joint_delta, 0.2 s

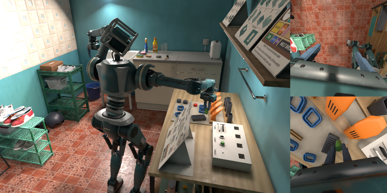R joints 104 94 -117 91 -91 76 13, 338 -573 118, 0 0 -100, -27 -96 0, 21. L joints 147 -10 110 101 35 79 106, 314 474 412, 0 0 -100, 0 -100 0, 110. Torso joints 392. Base. Camera -1070 -838 870, 79 45 -43, 49 -87 -3

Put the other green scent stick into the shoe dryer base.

R497574534506484537442480 B500500500
